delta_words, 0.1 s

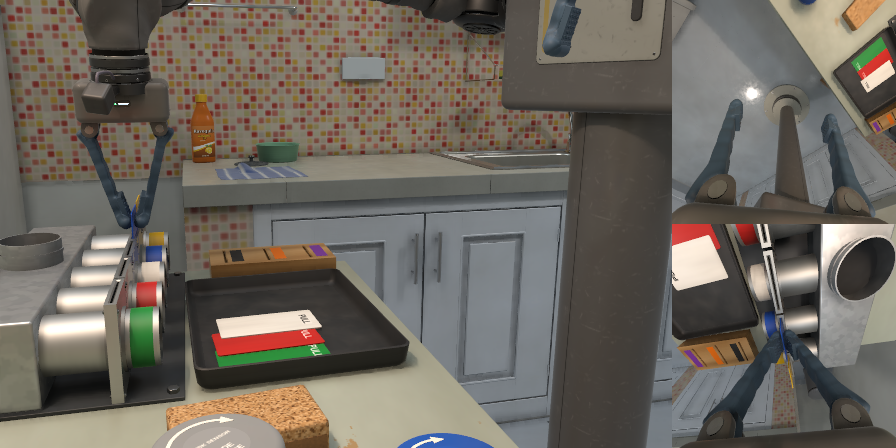R -246 150 730, -3 99 13, -97 0 -24, 0. L 241 -37 494, 0 100 0, -79 0 61, 124. Camera 1063, 0 22 98, 100 0 0

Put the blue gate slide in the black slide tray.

R right 1 up 4 tipaway 0 close 1 L right 0
